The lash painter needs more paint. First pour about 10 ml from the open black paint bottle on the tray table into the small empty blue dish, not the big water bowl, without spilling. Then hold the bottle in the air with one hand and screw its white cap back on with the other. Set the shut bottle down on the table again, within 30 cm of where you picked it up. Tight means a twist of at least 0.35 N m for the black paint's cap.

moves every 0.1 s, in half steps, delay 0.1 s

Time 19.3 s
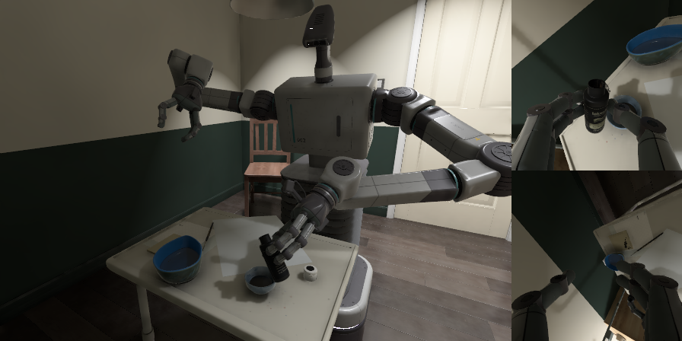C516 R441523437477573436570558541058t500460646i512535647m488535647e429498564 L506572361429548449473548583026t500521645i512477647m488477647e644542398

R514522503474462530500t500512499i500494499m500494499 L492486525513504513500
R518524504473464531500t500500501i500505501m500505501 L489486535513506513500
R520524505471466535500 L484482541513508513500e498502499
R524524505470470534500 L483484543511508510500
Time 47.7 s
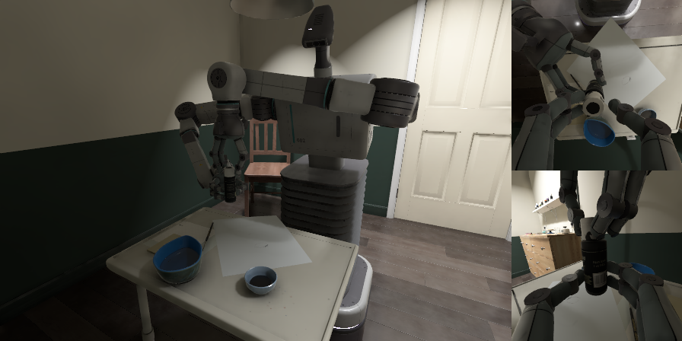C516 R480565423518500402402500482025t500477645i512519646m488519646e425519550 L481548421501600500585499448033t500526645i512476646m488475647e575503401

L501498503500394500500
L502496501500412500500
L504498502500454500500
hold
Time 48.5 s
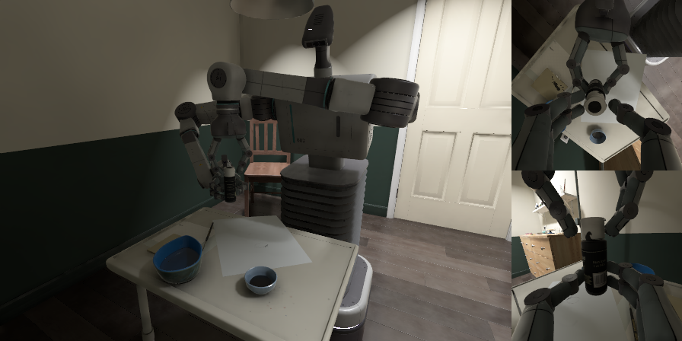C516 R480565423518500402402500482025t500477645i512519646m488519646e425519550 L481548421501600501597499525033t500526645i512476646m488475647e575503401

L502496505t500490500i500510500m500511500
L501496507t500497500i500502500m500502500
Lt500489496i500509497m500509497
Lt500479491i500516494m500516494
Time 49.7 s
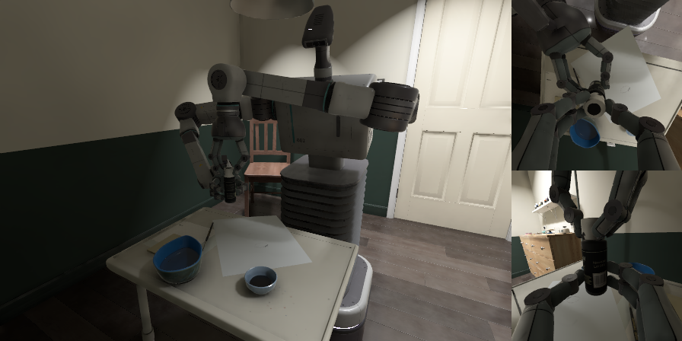C516 R480566423518501402402500482025t500477645i512519646m488519646e425520550 L481549422500600501590500456016t500517644i512483645m488483646e574506401

L503500499500584500500
L502502501500566500500
L502502501500548500500
L504502502500540500500
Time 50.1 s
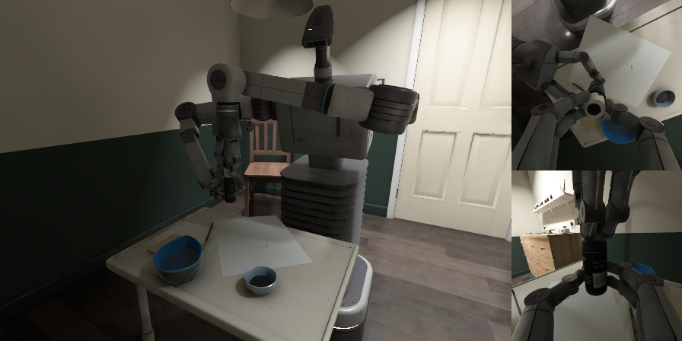C516 R480565423518500402402500482025t500477645i512519646m488519646e425520550 L481549421500600501550501413016t500517644i512483645m488483646e574507401

L504500502500538500500
L503500499500538500500
L502502501500540500500
L502502501500540500500
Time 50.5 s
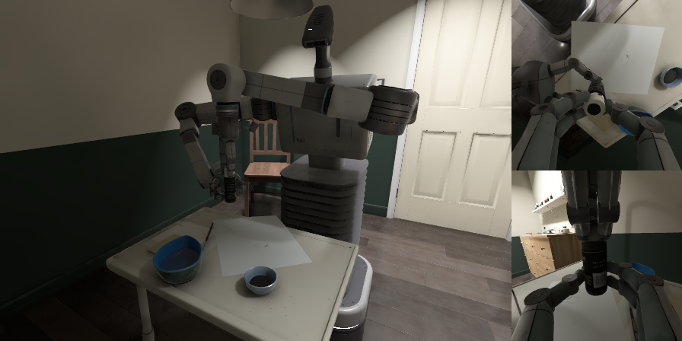C516 R480565423518500402402500482025t500477645i512519646m488519646e425520550 L481549421500600501522501402016t500517644i512483645m488483646e574507401

L502502501500538500500
L504500502500538500500
L504500502500540500500
L502502501500540500500
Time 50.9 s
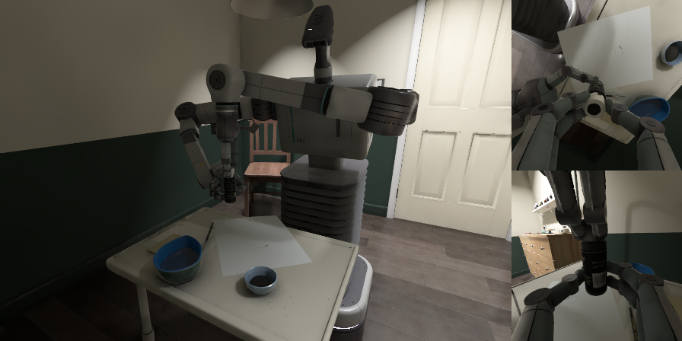C516 R480565423518500402402500482025t500477645i512519646m488519646e425520550 L480549421501600501492501400016t500517644i512483645m488483646e574508402

L502502501500540500500
Ri500479492 L502500501500542500500
L504500502500538500500
L504500502500528500500
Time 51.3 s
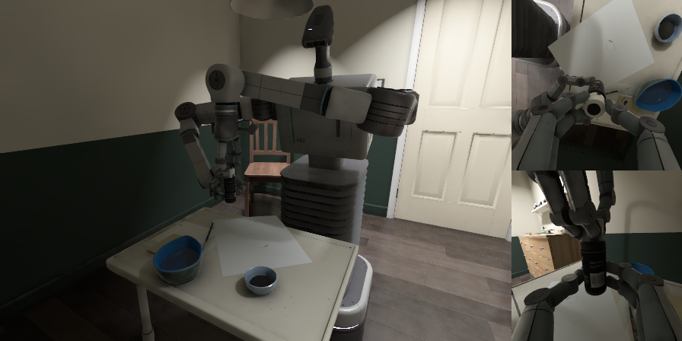C516 R480565423517500401401500483025t500476645i512518645m488518645e425520550 L480549421501600501463501407017t500517644i512483645m488483646e573508402

L502500501500518500500
Rt500530486i500481493m500481493 L502500501500516500500
L504500502500516500500
L504500502500514500500
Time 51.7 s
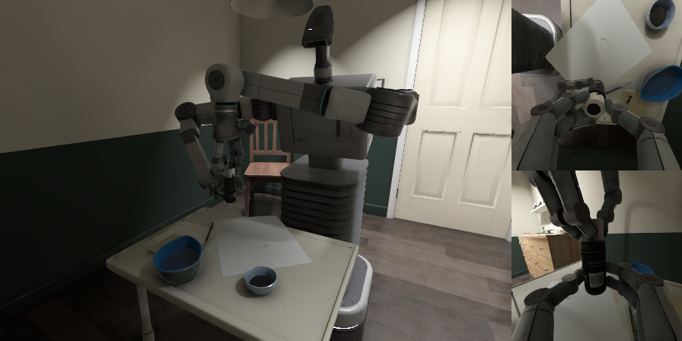C516 R480565423517500401401500483025t500476646i512518645m488518645e425520550 L480549421501600501449502414017t500517644i512482646m488483646e573508402

R502496501500500500500 L502496501500496500500
Lt500475488i500522491m500520491
hold
hold
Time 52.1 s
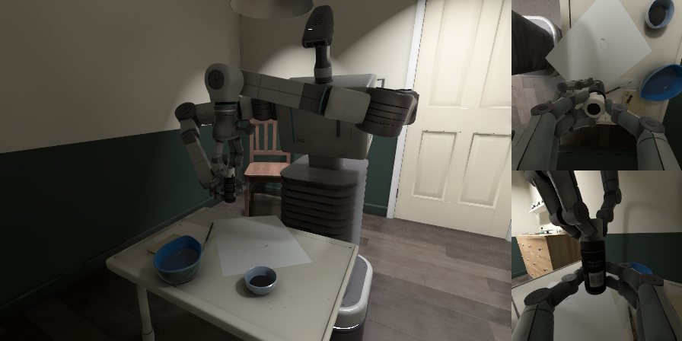C516 R480565423516500401401501484025t500476646i512518645m488518645e425520550 L480548421502600501449502414017t500517644i512482646m488483646e573508402

hold
Rt500518494i500489497m500489497 L504498500t500477489i500521492m500519492
Rt500502500i500499500m500499500
Rt500499500i500501500m500501500 Lt500478490i500520492m500518493
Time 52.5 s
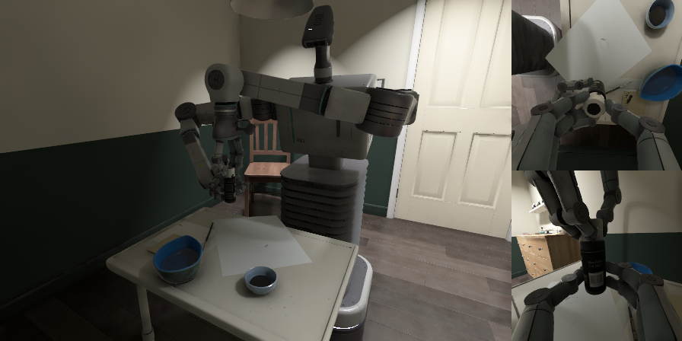C516 R480565423516500401401500484025t500475646i512518645m488518645e425520550 L480549421502600501449502414017t500517644i512482646m488484646e573508402

Rt500499499i500502500m500502500 Li500519492
Rt500500499i500502500m500502500 Lt500479491i500518493
Rt500499499i500502500m500502500 Lm500518493
Rt500493500i500510501m500510501
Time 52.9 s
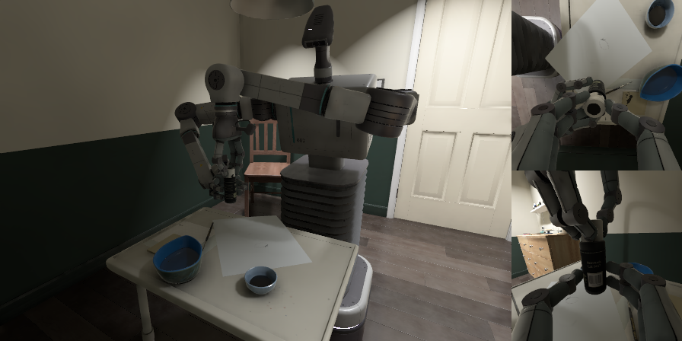C516 R480565423516500401401500484031t500472646i512520645m488520645e425520550 L480549421502600501449502414017t500517644i512483646m488483646e573508402

Rt500491500i500512501m500512501 Lt500480491i500517493m500517493
Rt500495500i500510501m500509501 Lt500481492i500516494m500516494
Rt500499500 Lt500482492
Rm500502500 Lm500515494
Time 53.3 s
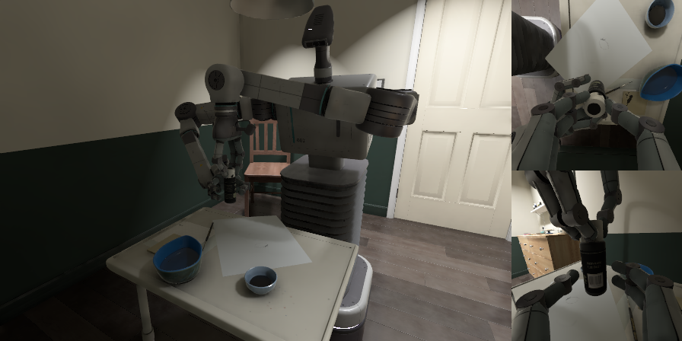C516 R480565423517500401401500483048t500465646i512530646m488530646e425520550 L480549421502600501448502414017t500517644i512483646m488483646e573508402

Li500515494
L504496493t500483493
L507494477
L510494458
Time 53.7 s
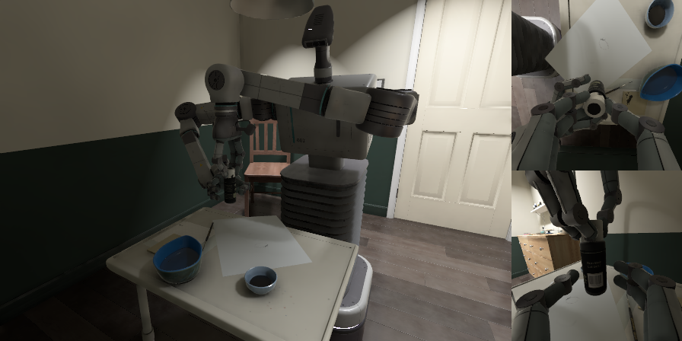C516 R480565423517500401401500483049t500466646i512532646m488532646e425520550 L480549420502600501448502414017t500517644i512483646m488483646e573508402

L510496436
L503502421
L497510411
L493518405
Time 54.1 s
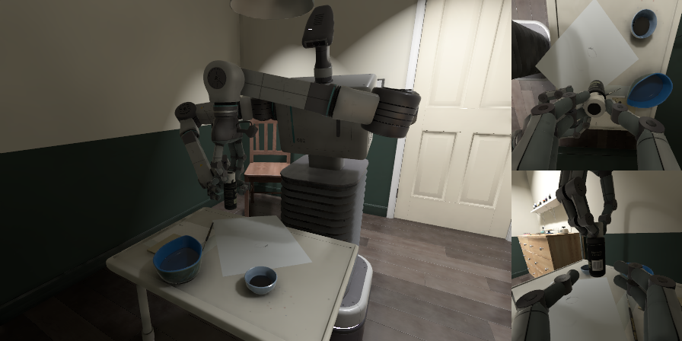C516 R480565423517500401401500483049t500466646i512532646m488532646e425520550 L481549407502600501448502414017t500517644i512483646m488483646e575508400

L493522403e484498510
L493528410e479500514
L494542421i500514495m500514495e476510517
L497558443
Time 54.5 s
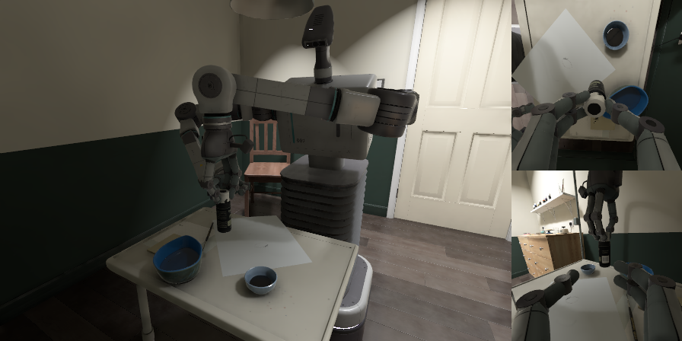C516 R480565423517500401401500483049t500466646i512532646m488532646e425520550 L479554386502600502448502414017t500517644i512483646m488483646e573508402

L498564472
L501558494
L504542500
L504524502
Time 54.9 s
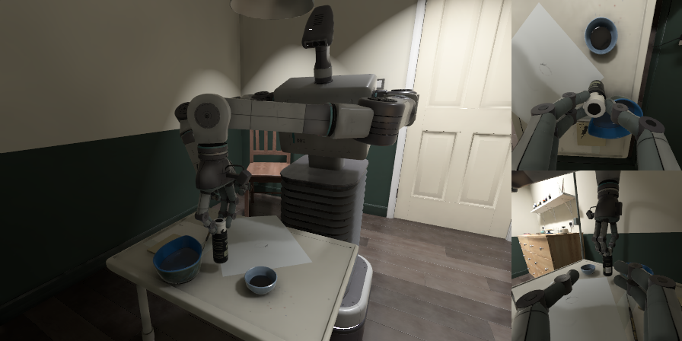C516 R480565423517500401401500483049t500466646i512532646m488532646e425520550 L478568378502600501448502414017t500517644i512483646m488483646e571514404

L504508502
hold
hold
hold
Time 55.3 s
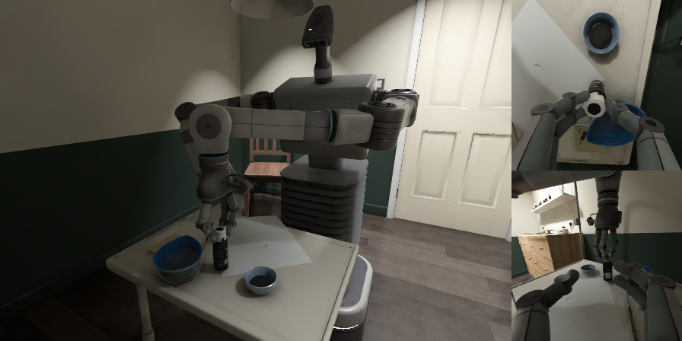C516 R480565423517500401401500483049t500466646i512532646m488532646e425520550 L478572378502600501448502414017t500517644i512483646m488483646e571516404

L504500502
L504504502
L504506502
L504506502
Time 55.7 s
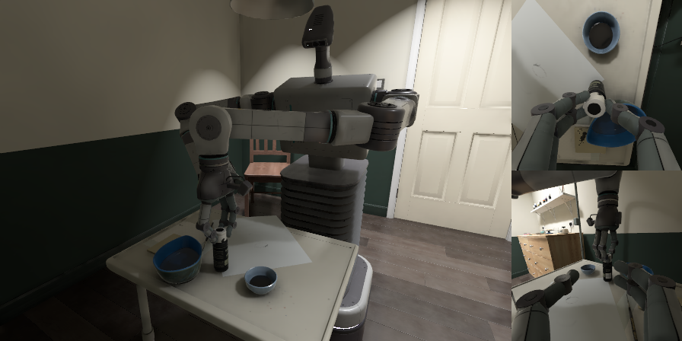C516 R480565423517500401401500483049t500466646i512532646m488532646e425520550 L478572378502600501448502414017t500517644i512483646m488483646e571516404

L504504502
L504496502
hold
hold
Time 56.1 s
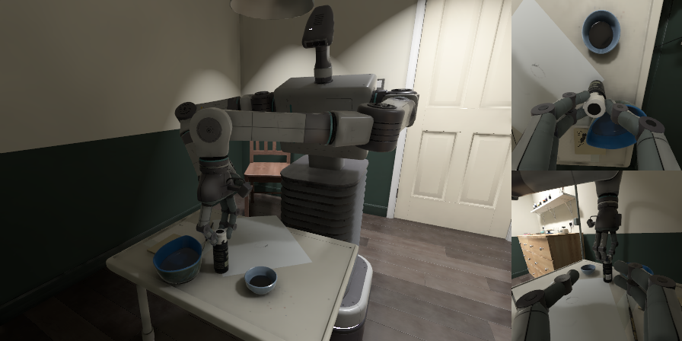C516 R480565423517500401401500483049t500466646i512532646m488532646e425520550 L478573378502600501448502414017t500517644i512483646m488483646e571517404

hold
hold
hold
hold
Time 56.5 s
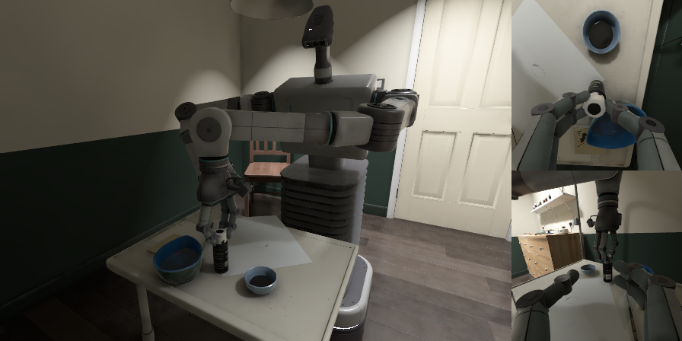C516 R480565423517500401401500483049t500466646i512532646m488532646e425520550 L478573378502600501448502414017t500517644i512483646m488483646e571517404

Lt500489496i500509497m500509497
Lt500497499i500502499m500502499
Lt500501500i500499500m500499500
Lt500501500i500499500m500499500
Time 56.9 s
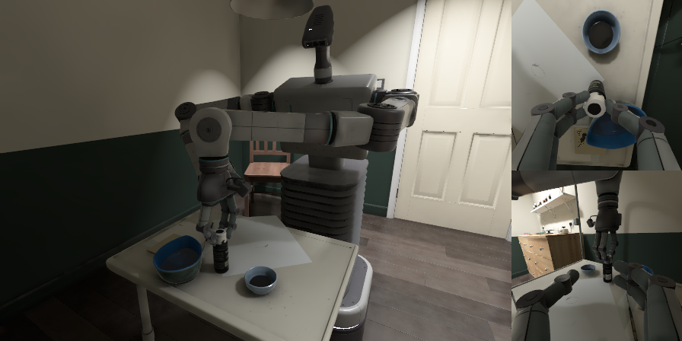C516 R480565423517500401401500483049t500466646i512532646m488532646e425520550 L478573378502600501448502414018t500518645i512482646m488483646e571517404

Lt500502500i500498500m500498500
Lt500502500i500498500m500498500
Lt500507500i500493500m500492500
Lt500509500i500491500m500491500
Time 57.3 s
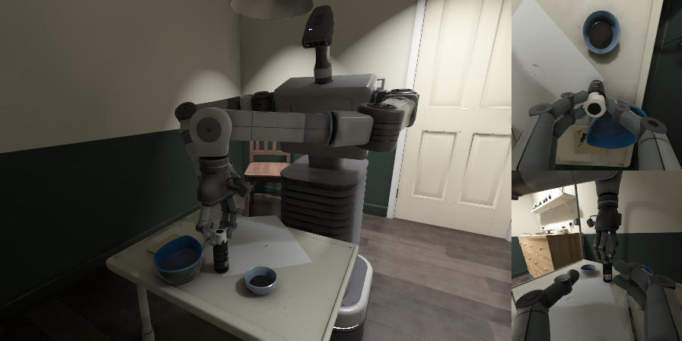C516 R480565423517500401401500483049t500466646i512532646m488532646e425520550 L478573378502600501448502414023t500520645i512480646m488480646e571517404

hold
hold
hold
Li500499501
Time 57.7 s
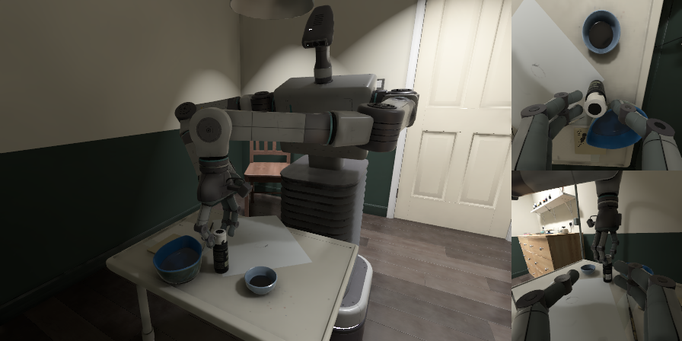C516 R480565423517500401401500483049t500466646i512532646m488532646e425520550 L478573378502600501448502414040t500529645i512472646m488472646e571517404

L504490502t500501501
L504472502
L504450504
L513432515
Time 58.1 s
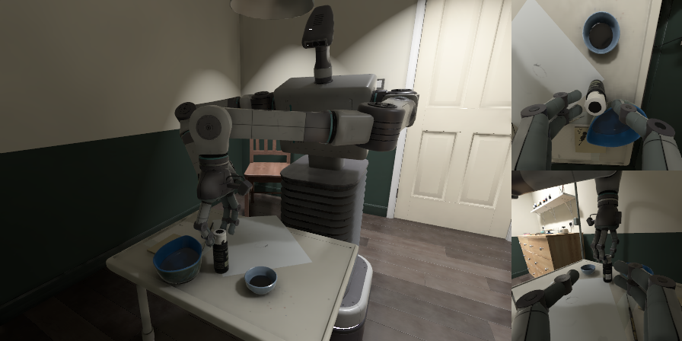C516 R480565423517500401401500483049t500466646i512532646m488532646e425520550 L478571378502600501448502414042t500530646i512471647m488472646e571516404

L522422529
L533430546
L537446552e535484479
L531462545
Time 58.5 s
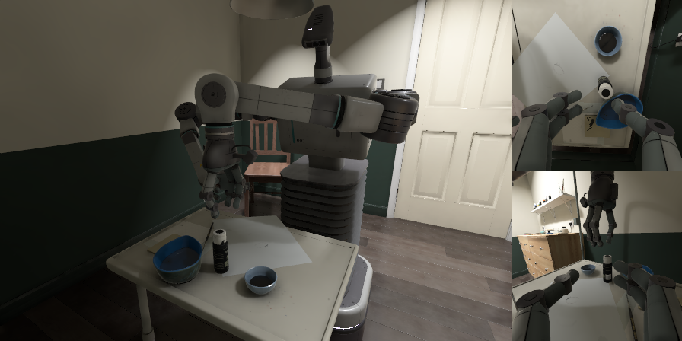C516 R480565423517500401401500483049t500466646i512532646m488532646e425520550 L482556384501600501448501414042t500530646i512471647m488472646e576511400

L521474530
L511488514
L504494504
hold
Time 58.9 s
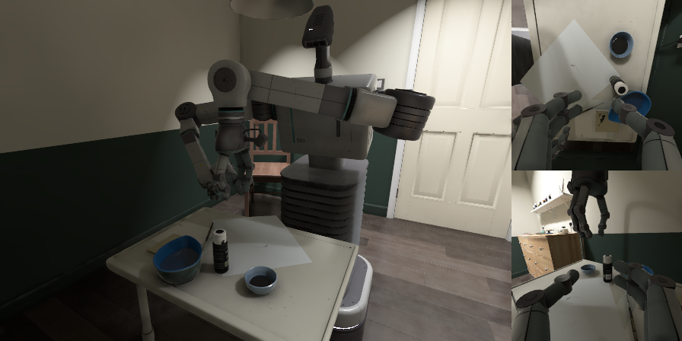C516 R480565423517500401401500483049t500466646i512532646m488532646e425520550 L486551391501600501448501414042t500530646i512471647m488472646e581509397

hold
hold
hold
hold
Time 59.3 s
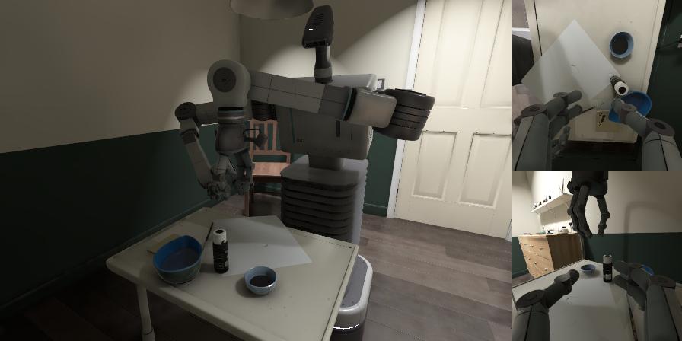C516 R480565423517500401401500483049t500466646i512532646m488532646e425520550 L486551391502600501448502414042t500530646i512471647m488472646e581509397

hold
hold
hold
hold
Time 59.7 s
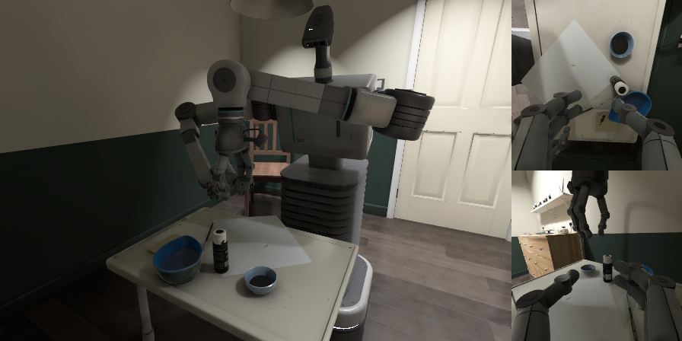C516 R480565423517500401401500483049t500466646i512532646m488532646e425520550 L486551391502600501448502414042t500530646i512471647m488472646e581509397

hold
hold
hold
hold
